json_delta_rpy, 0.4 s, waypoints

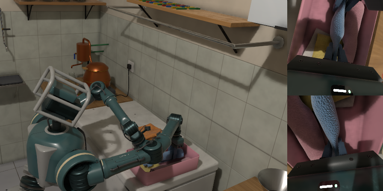R 598 -123 29, -2 -7 -100, -5 100 -7, 19. L 468 -127 51, 50 -28 -82, 3 -94 34, 16. Base. Camera -291 -1138 927, 51 77 -39, 85 -53 8

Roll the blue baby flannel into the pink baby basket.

{"right": {"position": {"x": 0.6, "y": 2.4, "z": -4.0}, "rotation": {"roll": 3.5, "pitch": -0.1, "yaw": 1.0}, "grip": 0.16}, "left": {"position": {"x": -0.2, "y": 0.6, "z": -2.9}, "rotation": {"roll": 1.5, "pitch": 0.2, "yaw": 1.0}, "grip": 0.13}, "base": {"forward": 0.1, "left": -0.2, "turn_left": 0.0}}
